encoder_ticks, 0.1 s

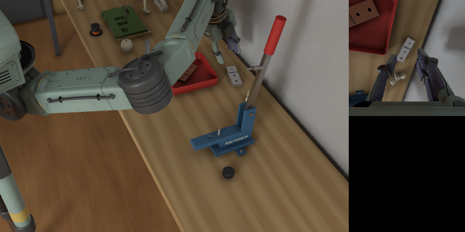R joints 63 109 -84 94 95 -80 123, 811 -141 100, 33 -7 -94, 94 1 33, 45. Torso joints 554. Base. Camera -2 -875 927, 45 54 -71, 78 -63 1
2768,3284,1093,3119,3131,1134,3449,45,554,0,0,2048

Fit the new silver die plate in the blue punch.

2692,3282,1059,2964,3197,1052,3568,45,554,0,0,2048
